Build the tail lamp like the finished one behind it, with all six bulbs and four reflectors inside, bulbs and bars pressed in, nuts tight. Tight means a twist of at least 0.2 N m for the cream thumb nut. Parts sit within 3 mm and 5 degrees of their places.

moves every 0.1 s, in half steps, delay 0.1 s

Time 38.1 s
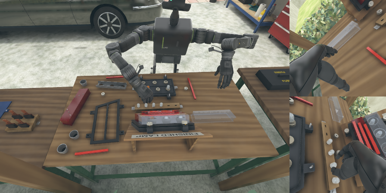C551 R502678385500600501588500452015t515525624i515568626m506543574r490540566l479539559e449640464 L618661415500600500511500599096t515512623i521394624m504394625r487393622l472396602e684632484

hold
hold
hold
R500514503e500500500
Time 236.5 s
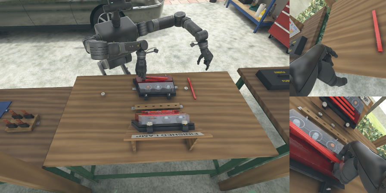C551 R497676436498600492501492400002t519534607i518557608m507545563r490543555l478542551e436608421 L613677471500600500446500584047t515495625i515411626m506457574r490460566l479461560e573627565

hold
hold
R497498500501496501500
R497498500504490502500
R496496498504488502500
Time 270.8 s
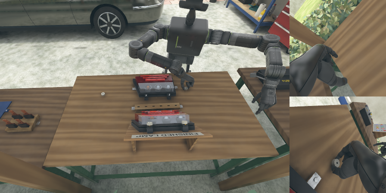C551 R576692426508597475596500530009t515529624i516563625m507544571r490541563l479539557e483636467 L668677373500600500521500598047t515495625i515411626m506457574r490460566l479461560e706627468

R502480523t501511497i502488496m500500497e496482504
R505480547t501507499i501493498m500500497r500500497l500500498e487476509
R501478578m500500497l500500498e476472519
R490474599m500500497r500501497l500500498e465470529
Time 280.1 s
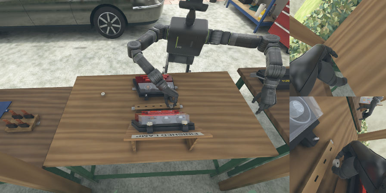C551 R541681387501589454600501503010t515529624i515565625m507543565r490541558l479540552e475635474 L668677373500600500521500598047t515495625i515411626m506457574r490460566l479461560e707627468

R504474602t501510497i501489497l500501499e446472554
R502490579t502512497i502487496m500501499r499501499e461484543
R501496545t502514496i502486496r499501499e481492523
R499496517500500500500t501508498i501491498m500501499
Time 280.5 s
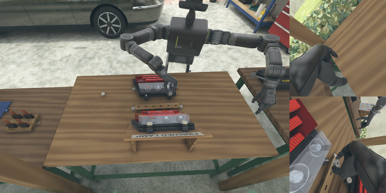C551 R542676405501589454600501503010t515529624i515564625m507544563r490542557l478542551e466630483 L668677373500600500521500598047t515495625i515411626m506457574r490460566l479461560e706627468

Rt501506498i501493498
Rr500501500
Rm500500501
R498502504t500508498
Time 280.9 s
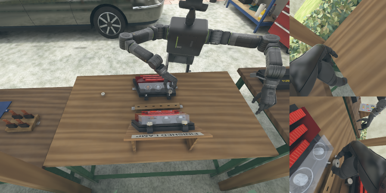C551 R542676406501589454600501503011t516528624i515564625m507545563r490543556l478542551e466630483 L668677372500600500521500598047t515495625i515411626m506457574r490460566l479461560e706627468

R497510506
R496516504499500499500
R496514504
R497510503
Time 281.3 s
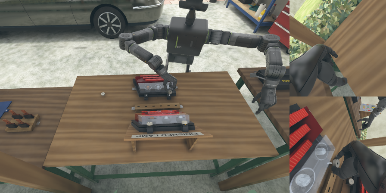C551 R542679406501589454600500503011t515529624i515564625m507545563r490543556l478542551e466632483 L668677373500600500521500598047t515495625i515411626m506457574r490460566l479461560e706627468

R500508503
R499508501
R499508501
R499510501
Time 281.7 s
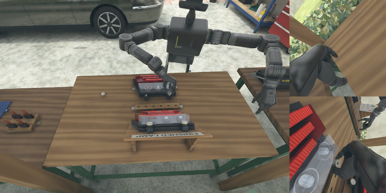C551 R542681406501588453600500503011t515529624i515564625m507545563r490543556l478542551e466633483 L668677373500600500521500598047t515495625i515411626m506457574r490460566l479461560e706627468

R500510503
R500506503
hold
hold
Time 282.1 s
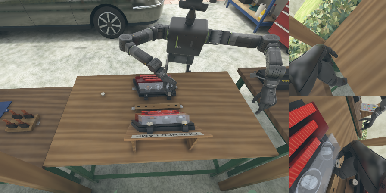C551 R542683406501589454600500503011t515529624i515565625m507545564r490543556l478542551e466634483 L668677373500600500521500598047t515495625i515411626m506457574r490460566l479461560e706627468

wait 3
Rt500503499i500496499
Rt499500500i500499500
Rt500499500i500501500
Rt500499500i500502500
Rt500498500i500502500
Rt500498500i500502500
hold
Rt500498500i500502500m500499505r500499502l500499501
Rm500498507r500497504l501498505
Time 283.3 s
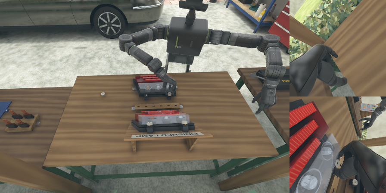C551 R542683406501588453600500503016t515526624i515568625m507545564r490543556l478542551e466634483 L668677373500600500521500598047t515495625i515411626m506457574r490460566l479461560e706627468

Rm499498508r500498506l500499504
Ri500501500m499500506r500499503l500499503
Rm500500502r500500502l500500502
Rt500499501m500501502r500500502
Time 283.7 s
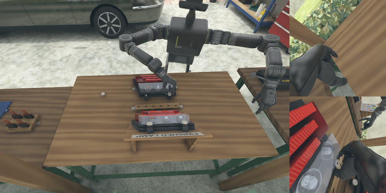C551 R542683406501588453600500503017t515525624i515570625m506543572r490540562l478540556e466634483 L668677373500600500521500598047t515495625i515411626m506457574r490460566l479461560e706627468

R497494503t500497501i500502500l500500502
R497478500r500500502
R490460492m500500501r500500502l500500502
R469466463r500500502
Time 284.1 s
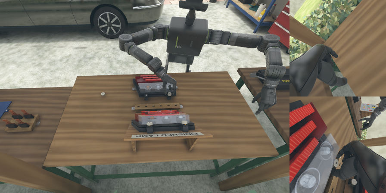C551 R541679406501588453600500503021t515522625i515572625m506544574r490540564l478540558e466632483 L668677373500600500521500598047t515495625i515411626m506457574r490460566l479461560e706627468

R445488431r500500502l501500501e519508477
R428512406503500500500e530520467
R421518399l501499501e542526457
R423526400e552532450
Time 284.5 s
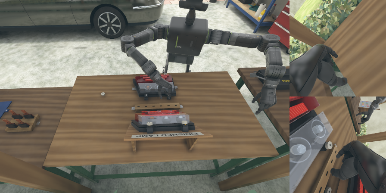C551 R529680389502589455600500504021t515522625i515572625m506543574r490540566l479540559e471636477 L668677372500600500521500598047t515495625i515411626m506457574r490460566l479461560e706627468

R426528407e561528448
R441530426500500500500
R454526447
R474516472
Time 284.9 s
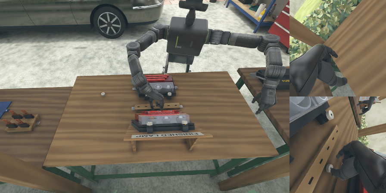C551 R517686374503589455600499504021t515522625i515572625m506543574r490540566l479539560e483641467 L668677372500600500521500598047t515495625i515411626m506457574r490460566l479461560e706627468

hold
hold
hold
hold
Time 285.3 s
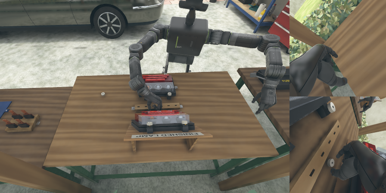C551 R515687372502589455600500504021t515522625i515572625m506543574r490540566l479539560e484641466 L668677373500600500521500598047t515495625i515411626m506457574r490460566l479461560e707627468

R500510503
R500520503499500501500
R500526503
R500522503
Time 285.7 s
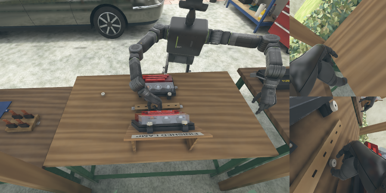C551 R515690372501589455600500504021t515522625i515572625m506543574r490540566l479539560e484643466 L668677373500600500521500598047t515495625i515411626m506457574r490460566l479461560e706627468

R500512503
hold
hold
Rt500507500i500495500
Ri500489500
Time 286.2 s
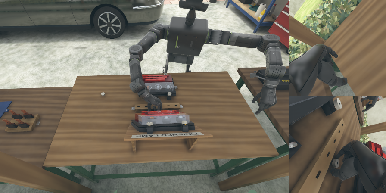C551 R516692372501589454600500504020t515523625i515572625m506543574r490540566l479539560e484644466 L668677373500600500521500598047t515495625i515411626m506457574r490460566l479461560e706627468

Ri500489500
Rt500506500i500494500
Rt500502499
Rt501509497i501492497m500500499r500500499l500500499
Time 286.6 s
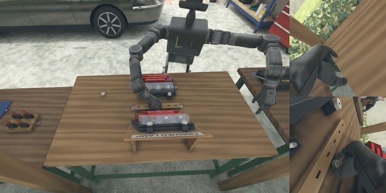C551 R516692372501589454600500504011t515528625i515564626m506543574r490540566l479539560e484644466 L668677373500600500521500598047t515495625i515411626m506457574r490460566l479461560e706627468

Rt502515495i502486495m500500497r500500497l500500497
Rt502518495i503482494l501500497
R499494501t501512497i502488497m500500497r500500497
R499488501t501507498i501493498m500500497r500500497l501501497
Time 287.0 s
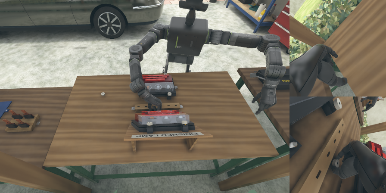C551 R516692372501589455600500504009t515529624i515563625m506544571r490540563l479539557e484644466 L668677373500600500521500598047t515495625i515411626m506457574r490460566l479461560e706627468

R495476513m500500497
R490460528m500500497r500500497
R475450553m500500497r500500497l500500498e438472545
R464446582e416468568
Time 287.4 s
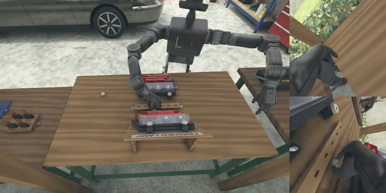C551 R514685377501589454600501504010t515529624i515563625m507544568r490540560l479540554e478641471 L668677372500600500521500598047t515495625i515411626m506457574r490460566l479461560e707627468

R454452604t500509498i501492498m500500497r500501498l500500498e408474586
R451456612m500500497r500501498l500501498e415482594
R454468604t501510498i502490497e431488590
R463482585t501512497i502488496m500501498r500501498
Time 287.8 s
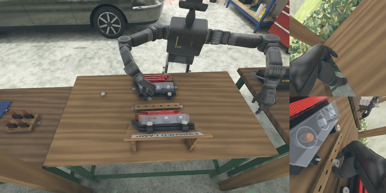C551 R505677398501589454600501504010t515529624i515563625m507544564r490541557l479541552e461636490 L668677373500600500521500598047t515495625i515411626m506457574r490460566l479461560e706627468

R476492557t501514497i502486496l500501499
R487498528t501516495i502485495r499501499
Rt501510497i501490497r499501499
Rt501507498i501493498r499502499
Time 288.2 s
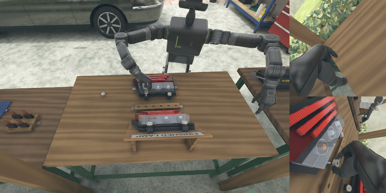C551 R502676405501589454600500504010t515529624i515563625m507545563r490542556l478542551e457636497 L668677373500600500521500598047t515495625i515411626m506457574r490460566l479461560e706627468

Rr500501500
R500498503
R500506503l500500501
R499514501497500497500
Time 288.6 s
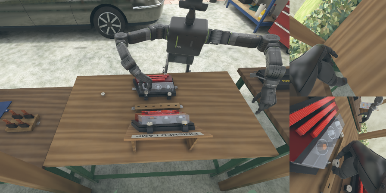C551 R502677405501589454600500504010t515529624i515563625m507545563r490543556l478542551e457637496 L668677373500600500521500598047t515495625i515411626m506457574r490460566l479461560e706627468

R499516501
R499512501
R500508503
R500508503
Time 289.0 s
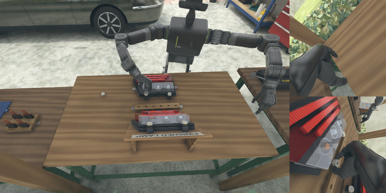C551 R502680405503588453600499504010t515529624i515563625m507545563r490543556l478542552e456638497 L668677373500600500521500598047t515495625i515411626m506457574r490460566l479461560e706627468

R500508503
R499510501
R499510501
R499508501
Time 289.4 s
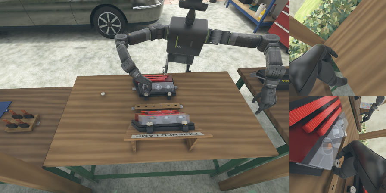C551 R502682405503589454600499504010t515529624i515563625m507545563r490543556l478542552e456639497 L668677373500600500521500598047t515495625i515411626m506457574r490460566l479461560e706627468

R500504503
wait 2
Ri501492498
hold
Rt500504499i500496499
Rt500501500i500500499
Rt500499500i500501500
Rt500498500i500502500
Rt500498500i500502500
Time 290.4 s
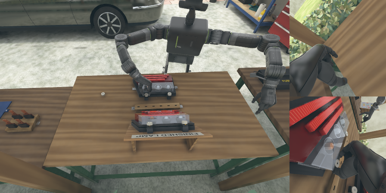C551 R502683405503588453600499504013t515527624i515566625m507545563r490543556l478542552e456640497 L668677373500600500521500598047t515495625i515411626m506457574r490460566l479461560e706627468

Rt500497500i500502500
Ri500504500m500499503r500499502l500500501
Rt500498500m500499506r500498504
Rr500499503l501497504
Rm500500506r500497504l501499503
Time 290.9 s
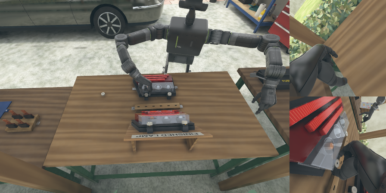C551 R502683405503588453600499504017t515524624i515570625m507544568r490541559l478541553e456640497 L668677373500600500521500598047t515495625i515411626m506457574r490460566l479461560e706627468

Rm500500502r500499506l501498505
Rm500500502
Rm499500502l501499504
Rm499499503l500500502
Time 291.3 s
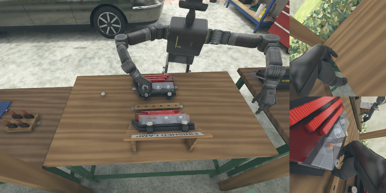C551 R502683405503588454600499504018t515524624i515570625m506543572r490540565l479539559e456640497 L668677373500600500521500598047t515495625i515411626m506457574r490460566l479461560e706627468

Rm500500502r500500501
R499494501500502500500t500498500i500502500m500500502
R497478503500504500500
R490460504503508500500
R456458508506518500500e492474515
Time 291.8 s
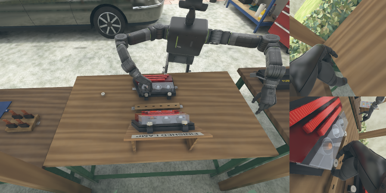C551 R501679405501589454600499501020t515522624i515572625m506543574r490540566l478539559e456638498 L668677373500600500521500598047t515495625i515411626m506457574r490460566l479461560e706627468

R419468512508530500500
R389480515510538499500
R377488517510538499500
R370492515509536498500e487494531
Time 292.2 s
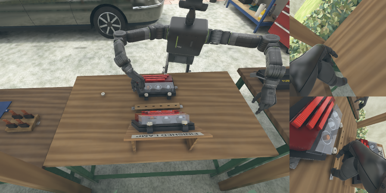C551 R481675407492592461598499478020t515522624i515572625m506543574r490540566l478539559e453636505 L668677373500600500521500598047t515495625i515411626m506457574r490460566l479461560e706627468

R370496515509534498500e490492525
R370498515509534498500
R369504516509534498500
R370508515509534498500
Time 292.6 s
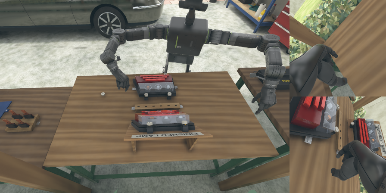C551 R455675411486594469590499456020t515522624i515572625m506543574r490540566l478539559e451635509 L668677373500600500521500598047t515495625i515411626m506457574r490460566l479461560e706627468

R372516517510534496500
R380526514509532495500e509502481
R393534513507530496500
R420540508504524499500
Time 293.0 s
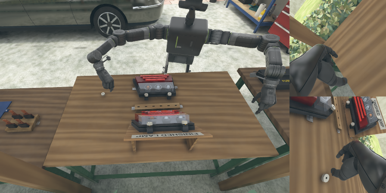C551 R431680414483596478578499437020t515522624i515572625m506543574r490540566l478539559e452636505 L668677373500600500521500598047t515495625i515411626m506457574r490460566l479461560e706627468

R452542506503516500500
R479528503
hold
R501498501500500500500
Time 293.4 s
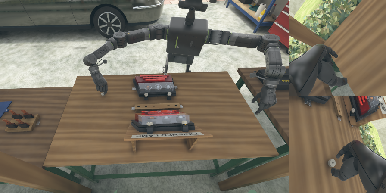C551 R424686415482597481573500432020t515522624i515572625m506543574r490540566l478539559e453639503 L668677373500600500521500598047t515495625i515411626m506457574r490460566l479461560e706627468

R501498501
hold
hold
R503510500
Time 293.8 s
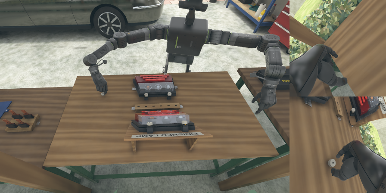C551 R424686415482597481573500432020t515522624i515572625m506543574r490540566l478539559e454639503 L668677373500600500521500598047t515495625i515411626m506457574r490460566l479461560e706627468

R503520497
R503526497
R503522500
R500514503
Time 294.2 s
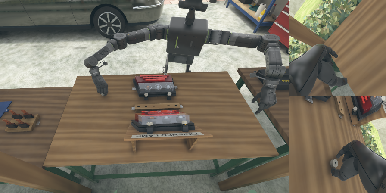C551 R425691414482597481573500432020t515522624i515572625m506543574r490540566l478539559e454641502 L668677373500600500521500598047t515495625i515411626m506457574r490460566l479461560e706627468

R500502503
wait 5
R501498501i499499500
hold
hold
hold
R501498501t500505500i500494500
Rt500511500i501489500
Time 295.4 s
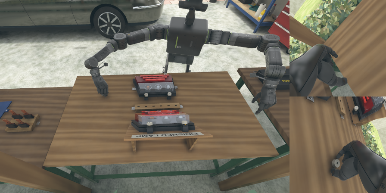C551 R425692414482597481573500432020t515522624i515572625m506543574r490540566l478539559e454641502 L668677373500600500521500598047t515495625i515411626m506457574r490460566l479461560e706627468

Rt501504499i501495499
Rt501508499i501491498m500500497r500500497l501500497
R500496503t501506498
R500488503m500500497r500500497
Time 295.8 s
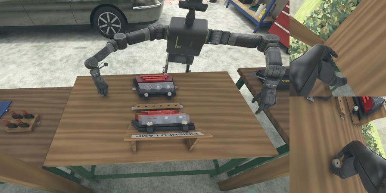C551 R425692414482597481573500432011t515528624i515565625m506543573r490540565l479539558e454641502 L668677373500600500521500598047t515495625i515411626m506457574r490460566l479461560e706627468

R504480513500498500500t500507499m500500497r500500497l501500498
R510472529t500507499m500500497r500500497l501501498
R520466555500494500500m500500497l500500498
R536462578500492500500i501493498m500500497r500500497l500500498e470482601
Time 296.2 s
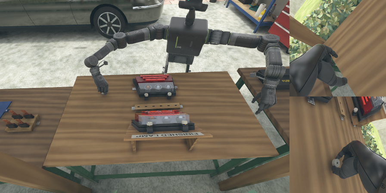C551 R426688417482597481574500433010t515529624i515565625m506543569r490540561l479540555e451639510 L668677372500600500521500598047t515495625i515411626m506457574r490460566l479461560e706627468

R552460593500488500500t500508498i501492498m500500497l500500498e472484612
R572460594500484500500t500509497i502490497m500500497r500501497l500501498e482490614
R588466588500480500500t500511497i502489497m500500497l500501498
R601470578501478499500t500513496i502487496m500501498
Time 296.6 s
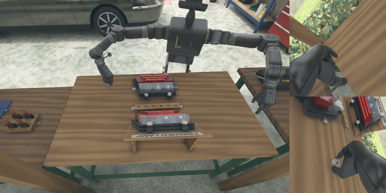C551 R437681435483596479580501439010t515529624i515565625m506543565r490540558l479540553e447637532 L668677373500600500521500598047t515495625i515411626m506457574r490460566l479461560e706627468

R610476567500476497500t501514496i502486496m500501498r500501499l500501499
R616482556500476497500t501516495i502484495m500501499
R621486547501474499500m500501499r499501499l500501499
R624490538501474499500r499501499
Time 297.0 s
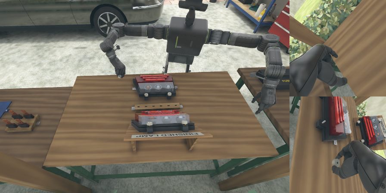C551 R459677447487596477588500453009t515530624i515564625m506545563r490541557l478541551e447638543 L668677373500600500521500598047t515495625i515411626m506457574r490460566l479461560e706627467

R622494530501474499500
R618498523500474497500
R603500515500476497500
R584502510501478499500t501513496i502486496r500501499
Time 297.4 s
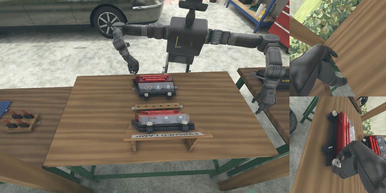C551 R483676452491596475595501469010t515530624i515564625m506545563r490542556l478542551e447638543 L668677373500600500521500598047t515495625i515411626m506457574r490460566l479461560e706627467

R556500505501484499500t501511497i502488497
R525500504t500506499i501493499
R506498503499498499500r500501500
Ri501492498
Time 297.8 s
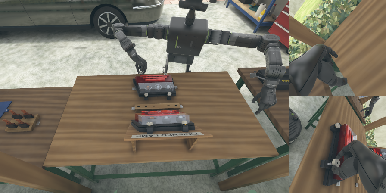C551 R493677453494597475597500478011t515530624i515565626m506545563r490543556l478542551e447638540 L668677372500600500521500598047t515495625i515411626m506457574r490460566l479461560e706627467

R499498501m500500501r500500501
hold
hold
R499504501
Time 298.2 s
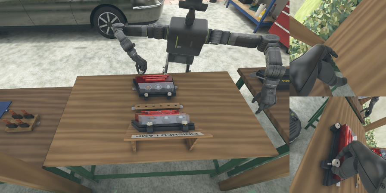C551 R493677453494597475597500478011t515529624i515565625m506545563r490543556l478542551e447638540 L668677373500600500521500598047t515495625i515411626m506457574r490460566l479461560e706627467

R497510500
R497514500
R499512501
R500510503
